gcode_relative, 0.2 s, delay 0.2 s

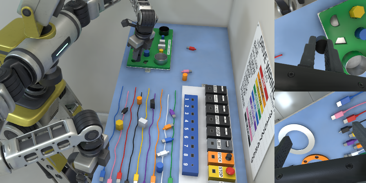R 381 -315 982, 0 0 -100, 0 100 0, 110. L 272 292 939, -22 9 -97, 36 93 0, 17. Base. Camera 680 -759 1800, -26 68 -69, 93 36 0

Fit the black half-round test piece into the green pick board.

T2 G91 G1 X-9.6 Y13.9 Z-5.9 A-0.2 B-0.1 C12.5 S0.0
